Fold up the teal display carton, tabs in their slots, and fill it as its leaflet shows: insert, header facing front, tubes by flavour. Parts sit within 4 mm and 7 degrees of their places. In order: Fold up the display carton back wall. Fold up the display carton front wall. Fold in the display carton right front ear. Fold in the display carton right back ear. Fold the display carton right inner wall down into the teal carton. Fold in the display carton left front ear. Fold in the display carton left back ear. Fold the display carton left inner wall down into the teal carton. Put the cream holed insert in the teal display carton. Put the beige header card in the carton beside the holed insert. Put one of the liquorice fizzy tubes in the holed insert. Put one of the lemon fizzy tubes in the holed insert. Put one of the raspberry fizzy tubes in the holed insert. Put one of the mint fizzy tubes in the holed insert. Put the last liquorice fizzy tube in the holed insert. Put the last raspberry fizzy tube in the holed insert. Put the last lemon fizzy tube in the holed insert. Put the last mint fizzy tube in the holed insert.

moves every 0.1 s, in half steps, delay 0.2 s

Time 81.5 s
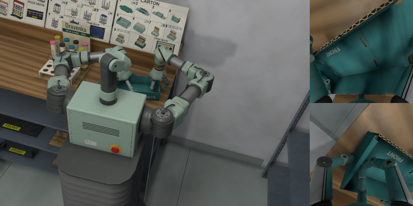C542 R533798610499600501400499496014t500475636i507507627m494507626e582737560 L491800607522598501402522496142t500610627i595445629m404445628e411753593

R499530498t500496501i517507509m482507509 Lt500491506m501500500
R501524497t500493502i506500507m493500507
R504510498t500498501i497495501m503495501
R508502499t500507497i486489493m514489493
R511502500t500515492i482487485m518487485
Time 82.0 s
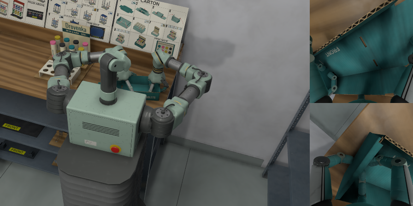C542 R533803610501600500400501495035t500470634i518513632m482513631e582739560 L491800607521598501402521496142t500609627i596445628m406445630e411753593

R513500501t500519490i478484480m522484480 Lm497499498
R513500501t500516491i485487486m515487486 Lm497499497
R511498500t500515491i485488490m515488491 L503518497m497499498
R506496499t500509495i486494494m514494494 Li500499499
R506496499t500510494i485493492m515493493
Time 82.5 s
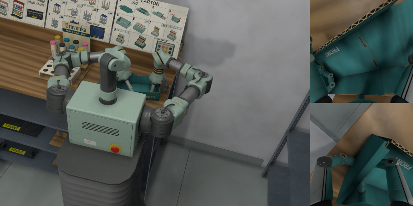C542 R535803610500600500400500496007t500480630i507502625m493502625e583739559 L491800607521598501402522496142t500609627i596445628m405445629e410753593

Rt500514490i481490484m519490485
Rt500514490i480490482m519490482 Lt500492506i502499498m502501501
R506500499t500518488i477488479m523488479
Lm502501501
Rt500518488m523487479 Li502499498
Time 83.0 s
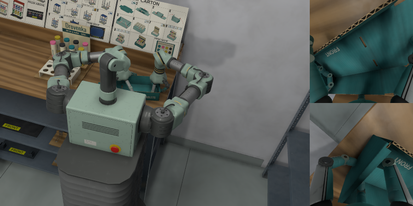C542 R535803610500600500400500495005t500481631i506503629m494503629e584739559 L491800607522598501402522496142t500609627i595445629m405445629e411753593

Rt500519486i476486477m524486477 Lt500492506i502499498
Ri475486476
Rt500519487i476487477m523487477 Lm497498497
Rt500509494i487493490m512493490
Rt500499500i500500499m500500499 Lm497498497
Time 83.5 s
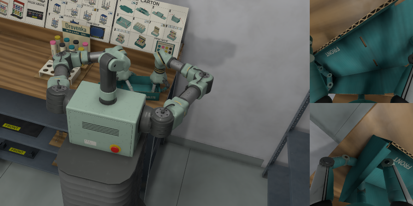C542 R535802610500600500400500495005t500482633i505503631m495503631e584739559 L491800607522598501402522496142t500609627i596445628m405445629e411753593

Rt500498499i501500499m499500499
Rt500497499i503501499m498501499 Li500500499
Rt500496500i503501500m497501500 Li500500499m498498497
Rt500496500i508504500m491504500 Li501500499
Rt500500501i509505501m490505501
Rt500503501i510505502m490504502 Li504498497
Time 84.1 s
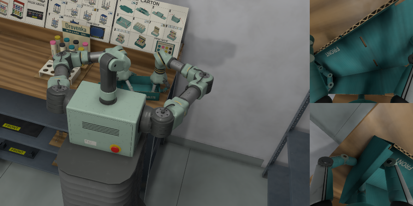C542 R536803610500600500400500496012t500478632i508506631m492506631e584739559 L491800607522598501402522496142t500609627i593446631m405445629e411753593

Ri505502501m496502501 Lm496498496
Rt500501500m498501501
R500492500t500496500i503502500m496502501 Li499500501m496498496
R504484498500502500500i503502500 Lm496498496
R506464499t500497500
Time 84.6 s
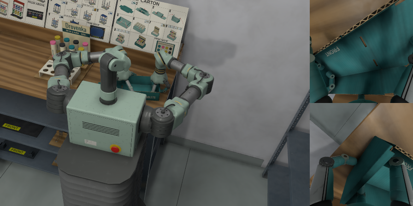C542 R536803610500600500400500496026t500479633i518510632m482510632e584739559 L491800607521598501402521496142t500609627i597444628m405445629e411753593

R504442498m499501500
R502426499
R499426498 Lt500491507i499501501
R504442500 Lm498499498
R513466501 Lm499499498
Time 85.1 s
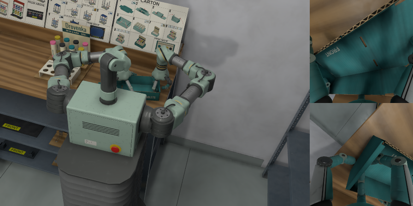C542 R537791609500600500400500497033t500476633i521512632m479512633e585731558 L491800607521598501402521496142t500609627i596444628m403444627e411753593

R518490501 Li499500500
R515510500 Lm500499500
R509520500
R504528500 Lt500490507m499499499
R502528499 Li502499499
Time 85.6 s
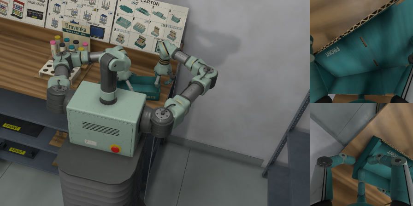C542 R540788610500600500400500496032t500476633i521512632m480512632e587730557 L491800607521598501402521496142t500610627i594446630m403444627e411753593

R502528499m499500502 Li502499498m502501501
Ri501501503 L501506497499502487500
Ri501502504m498501504 L500486500499500494500m501501501
R504512498i501502505 L500450500500500500500
R504496498m497502505 L500410500501500506500
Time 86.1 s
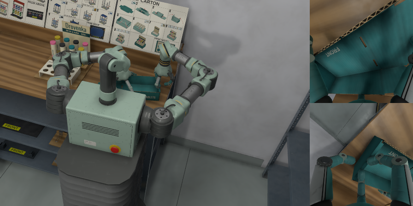C542 R540789610499600501400499496031t500476633i521511630m480511630e587731557 L491800607521598501402521497142t500606629i594445630m406445629e411752593

R501486497499496498500i501503506 L499396498500500509500t500504497
R498484496499490498500 L499408498499500507500t500508495
R491482495500478500500m497501503 L498440494t500508495
R484478494500466500500i499500500m500499499 Lt500504497
R479474496502458499500t500498500i501500498m499500498
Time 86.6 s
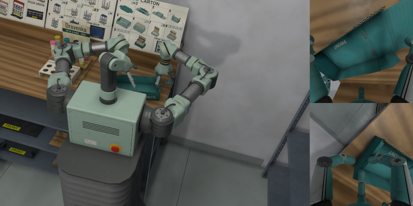C542 R540788610500600500400500493035t500476633i522513635m478513635e587728557 L491783608516599500401516496142t500606630i594446630m405445629e414738595

R477476497502454499500i501500497
R475484498500452500500t500498500m499501499
R472494497500452500500i501500499 L500498500
R471500498500452500500
R468504496500454500500
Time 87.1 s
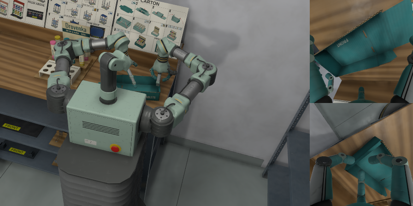C542 R535783610500600500410500457037t500474633i523514633m477513633e584724559 L491781608516599500401516496142t500609628i594446630m405445629e413738595

R466502497500454500500
R468502496500454500500
R468502496500452500500
R468504496500452500500
R470508496500458500500
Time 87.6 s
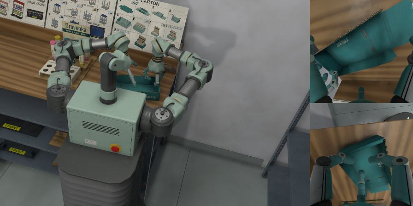C542 R529784610500600500429500430038t500474633i523513633m477513633e580723561 L491781608516599500401516496142t500609628i594446630m405445629e414737595

R474512496500464500500
R483534496500474500500
R490562498
R497580497500494500500
R499574498
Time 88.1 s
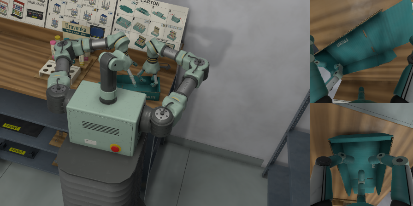C542 R523789609500600500452500412038t500474633i523513633m477513633e576726563 L491781608516599500401516496142t500609628i594446630m405445629e414737595

R499550498
R498524496
hold
hold
hold
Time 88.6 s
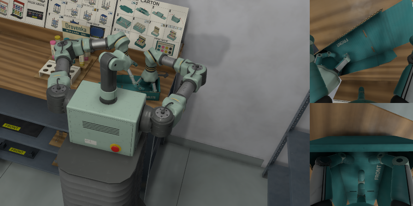C542 R523802609500600499453500412038t500474633i523513633m477513633e576733564 L491781608516599500401516496142t500609628i594446630m405445629e414737595

hold
hold
R501498497
R503498497 L498498496
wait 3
Li501499499
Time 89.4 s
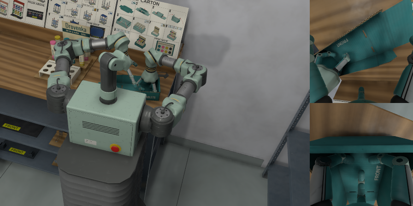C542 R523802609500600500453500412038t500474633i523513633m477513633e576733564 L491781608516599500401516496142t500609628i594446630m405445629e413738595

Lt500496504i498502503m504502504
Lt500488511i490506509m512507510
Lt500479516i481511515m519511515
Lt500478514i480512514m520511514
Lm514508509
Li492504504
hold
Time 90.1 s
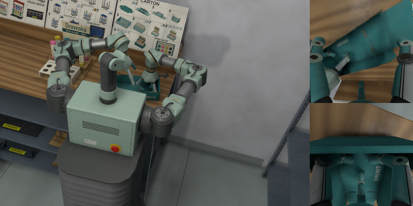C542 R523802609500600500453500412038t500474633i523513633m477513633e576733564 L491781608516599500401516496142t500584645i574457645m426457645e413738595

hold
R497506497 L498496494501500497500t500495500i495503500m505503500
R492514497503498501500 L495496489502500495500t500488500i489507500m511506500
R492522497 L492496486500500491500t500488500i490506500m510506500
R495522498e496528502 L493494483500500489500t500491500i490506500m509505500e488512497
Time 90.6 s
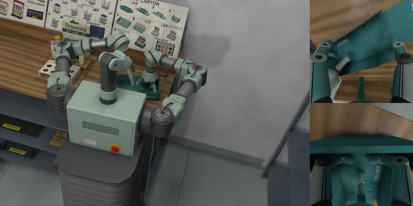C542 R523802609500600500453500412038t500474633i523513633m477513633e576734564 L490781607517599500402517496141t500579647i568461647m432461647e412738595

R499516498 L493494483501500487500t500494500i490506500m509506500e478522494
L493496483501500487500t500495500i490506500m509506500
L492498486501500487500t500495500i490506500m509505500
L494496485500500489500t500494500i490506500m510505500
L494496485500500489500t500492500i490506500m510505500
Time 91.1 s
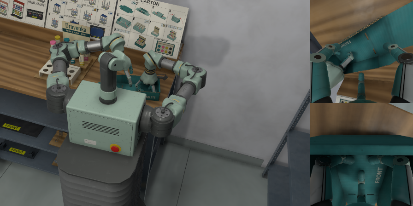C542 R522804609500600501454501411037t500474632i523513631m477513632e576736564 L489780604527596501404527496104t500563647i550471647m449471647e407743594

Ri499500502 L495496483500500489500t500491500i490506498m510506500
Rm499500502 L494496485501500487500t500491500i490506494m510506496
Rt500499502i499500503 L493496483501500487500t500492500i490506490m510506492
L494496485501500487500t500492500i489506488m511506488
L494496485500500489500t500489494i496502494m509505489
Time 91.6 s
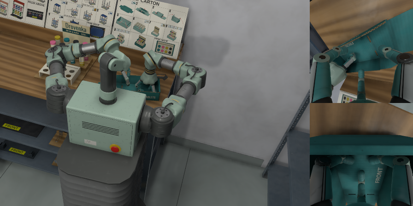C542 R522804609500600501454501411037t500474632i523513631m477513632e576736564 L488779601535594501406535496074t500552647i535480643m463479645e401747592

L495496485500500489500t500488491i497502496m503502494
R501514497m498500502 L495496485500500489500t500488488i498501498m502501497
Ri499501503 L493496483502500488500t500489494i497502497m503502498
L493496483502500488500t500489499i488507493m512507494
L494496485501500487500t500502501i500500501m500500501
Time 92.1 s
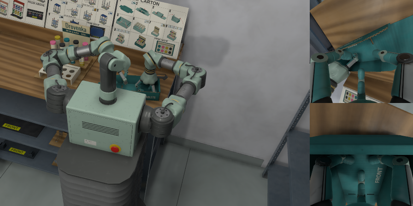C542 R522804609500600501454501411037t500474632i523513632m477513632e576736564 L487779597544590502410544496046t500532635i526485632m474485632e396751589

Rm498501502 L494496485499500487500t500502497i503498502m497498502
Ri500501503 L494496485499500487500t500501497i503498502m497499502
L495498483500500489500t500499498i502498501m498499501
L495496485502500488500t500499499i501499500
L495498485502500488500
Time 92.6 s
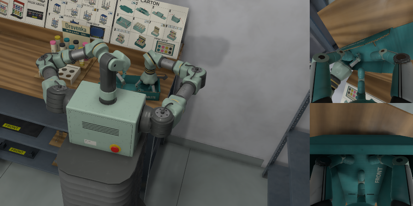C542 R522804609500600501454501411037t500474633i523513632m477513632e576736564 L485778594552585502415552496042t500530633i525486632m475486632e391756586

Ri500502503 L494496485501500487500m499499500
L493498483500500489500
Rm497501502 L494496485500500489500
Rm497501503 L495496485500500489500
L494496485501500487500
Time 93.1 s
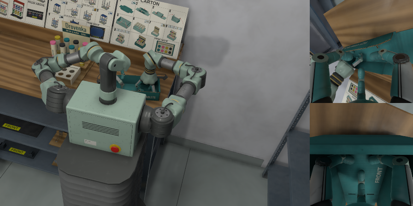C542 R522804609500600501454501411037t500474633i523513632m477513632e576736564 L484778591559581503419559497044t500530633i526485632m474485633e387761583

L493496483501500487500
L494496485501500487500
Ri500502504 L495496485500500489500
L496496486500500489500
L496500486500500491500
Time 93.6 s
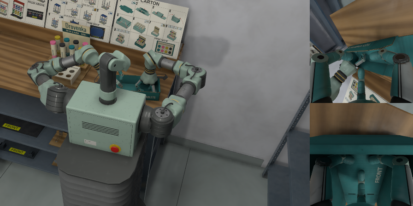C542 R522804609500600501454500411037t500474633i523513632m477513632e576736564 L483777587567574503426567497044t500530633i526485632m474485633e382765578

Rt500498501 L498518490
L498536496
Ri501503503 L501548497499500498500
Rm497502502 L500546500
L499546498
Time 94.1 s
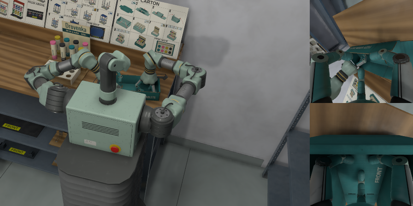C542 R522804609500600501454500411037t500473633i523513633m477513633e576736564 L482781586570571503429570497044t500530633i526485632m474485633e379771574

Rt500499501 L499542503
L496528521
L498510546
Rm496502503 L506498563
L520496566
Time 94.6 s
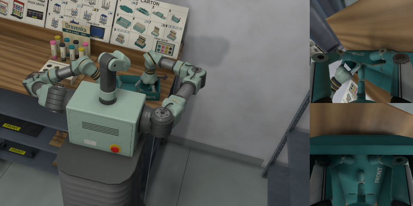C542 R522804609500600501454500411037t500474633i523513632m477513632e576736564 L482790589571571503429571497044t500530633i526485632m474485633e378775571

L537496556
L551496543
Ri502504504 L561496526
L563498510
L558498492
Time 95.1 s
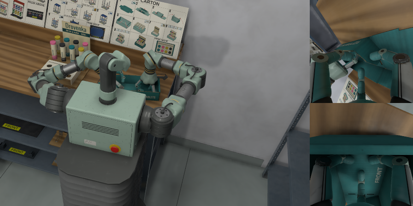C542 R522804609500600501454500411037t500474633i523513632m477513633e576736564 L490789601571571503429571497044t500530633i526485632m474485633e387774577

L552500480
L542498471
Rm496502503 L533496470e526500510
L517482488
L503468507
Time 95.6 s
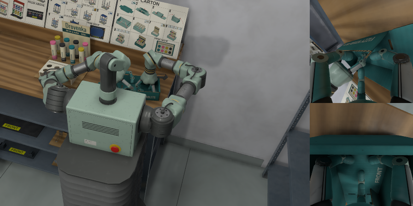C542 R522804609500600501454500411037t500474633i523513632m477513633e576736564 L501790597570571503429571497044t500530633i526485632m474485633e397776581

L496470515
hold
Ri503504504
Rt500498501 Lt500500499
hold
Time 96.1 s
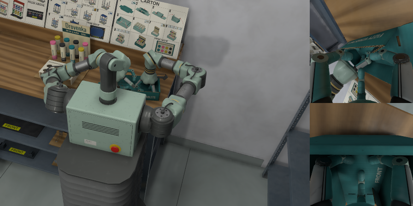C542 R522804609500600501454500411037t500474633i523513632m477513633e576736564 L501785599570571503429571497044t500530633i526485632m474485633e397772583

L499494498
L496470502
L489446509
L476450535500492500500t500500501
L461474561500482500500
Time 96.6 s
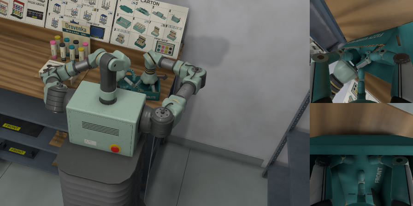C542 R522804609500600501454500411037t500473633i523513632m477513633e576736564 L500781599571571503429571497044t500530632i526485632m474485633e397770584

Ri504504504 L450496585500474500500
L442502597500470500500
Rt500499501 L440504602500468500500
Rt500499500 L439504601500468500500
L444504592501470502500
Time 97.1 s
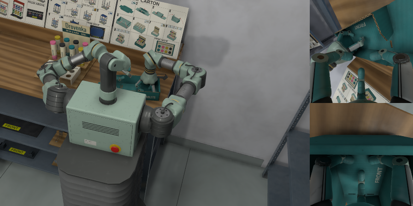C542 R522804609500600501454500411038t500473633i523513632m477513633e576736564 L489778617569571516431571484044t500530633i526485632m474485633e391767582

L453506577501476502500
L471524550501484502500
Rm495502503 L488546523
L501560502
L505552491502500499500
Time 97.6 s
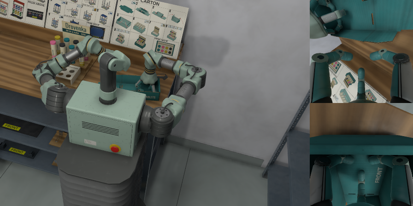C542 R522804609500600501454500411038t500473633i523513632m477513632e576736564 L480783633565571527434570473044t500530633i526485632m474485633e388767581

L501530467502508499500
L500510439500516500500
L507498425500526500500
Rt500500501 L525494426500534500500
L543496438500538500500
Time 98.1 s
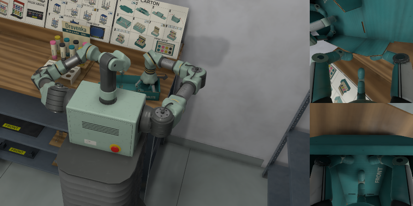C542 R522804609500600501454500411038t500473632i523513632m477513632e576736564 L480790626566571523433570477044t500530633i526485632m474485633e385772577

L556496449500538500500
Rt500501500 L563498470498530501500
Ri504503504 L565498489498520501500
L560498509500510500500
Rm494502503 L553498521
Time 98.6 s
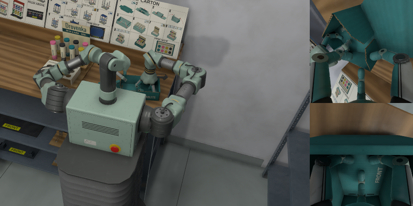C542 R522804609500600501454500411038t500473633i523514632m477514632e576736564 L490789615570571505429570495044t500530633i526485632m474485633e393772581

L540498531
L528496529t500500499
L514482511
Rm494501503 L503464488
Ri505503505 L493440479t500499500
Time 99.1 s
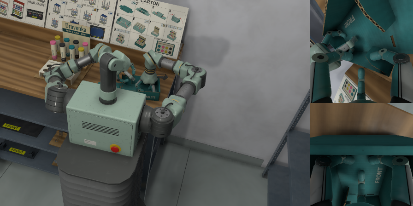C542 R522804609500600501454500411037t500474632i523514632m477514632e576736564 L500789620570571503429570497044t500531632i526485632m474485633e402771585

L485430480500502500500t500501500i502499500m499499500
Rt500500501 L472448481504510505500
L458476479507520510500
L446498476513530516500m499500500
L439504474514536518500
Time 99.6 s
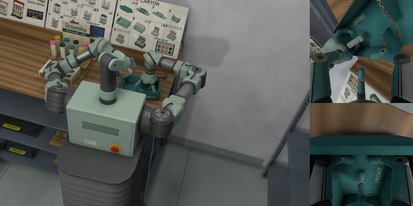C542 R522804609500600501454500411037t500474633i523513632m477513632e576736564 L497778616569572502428569500047t500531632i527484632m473484633e398764586

Rm495501504 L435504471517538519500
L434506470515538520500
Rt500499501 L436504469515538520500
L435506471515536520500
Rt500499500 L437506471517536519500
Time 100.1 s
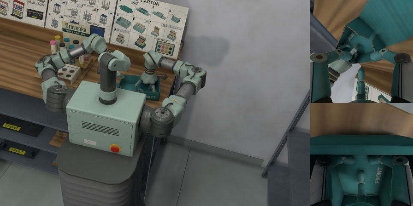C542 R522804609500600501454500411037t500474633i523513632m477513633e576736564 L483780609558581494423557529048t500532632i528484632m473484633e388756585

L438508472517538519500
L443510475516538521500
L447514479516538521500
L455518482516536521500
Rm494502503 L459522487515536520500
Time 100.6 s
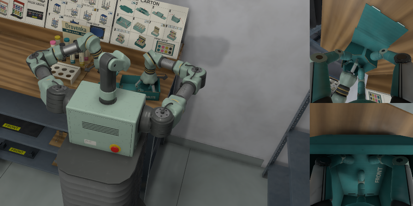C542 R522804609500600501454500411037t500473633i523513632m477513633e576736564 L468782603543590490428540557048t500532632i528484632m472484633e381748583

Ri505504505 L463524490515536520500
L463526490517538519500
L465526489517538519500
L464526487517538519500
L464524487515536520500
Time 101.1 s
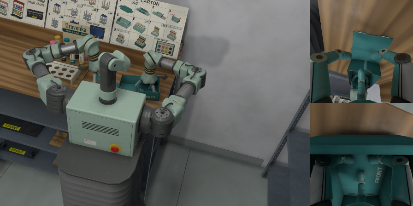C542 R522804609500600500454500411038t500473633i523513632m477513633e576736564 L459788601526596492444522580048t500532632i528484632m472484633e378743582

L465526489515534520500
L470530491513528516500
L477538492510522513500
L487544495505514507500
Rm495503503 L494546496
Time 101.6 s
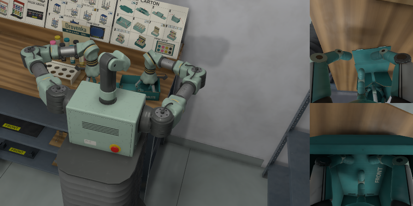C542 R522804609500600501454500411038t500473633i523513632m477513633e576736564 L450794599511599499464505593048t500532632i528484632m472484633e376741581

L499532498
hold
hold
L502498499
hold
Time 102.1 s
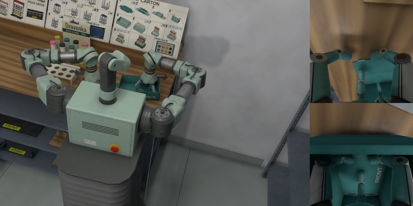C542 R522804609500600501454500411038t500473633i523513632m477513633e576736564 L449802598509600499468503595048t500532632i528484632m472484633e376744580

hold
hold
L502498499
L503498501
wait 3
L506506498501502502500
Ri506504505 L508514499
L513516499
